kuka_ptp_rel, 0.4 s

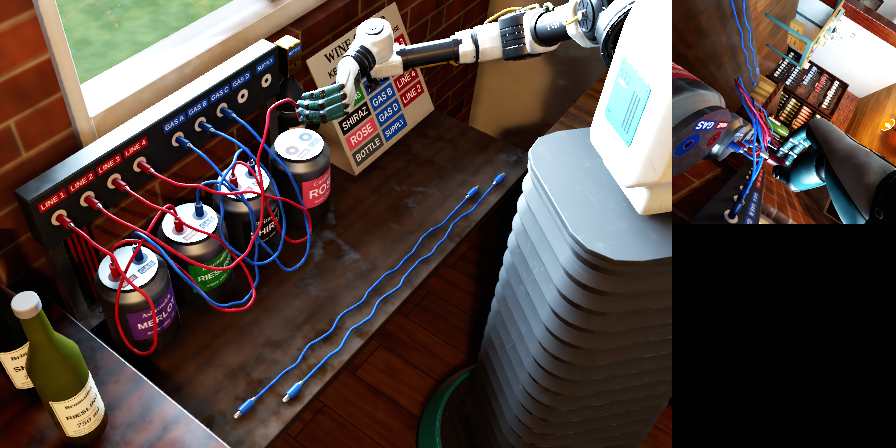R joints -4 53 80 -45 52 -1, 497 -382 301, 97 12 -20, -14 98 -11, 8, tips 16 35 125, 23 59 127, 3 57 126, -13 51 122, -28 52 109. Torso joints 452. Base. Camera 668 773 1187, -14 -68 -72, -98 19 1

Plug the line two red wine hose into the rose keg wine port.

PTP_REL {A1 1.55, A2 -11.07, A3 -6.06, A4 5.70, A5 -5.73, A6 -14.29}
GRIP(0.0)
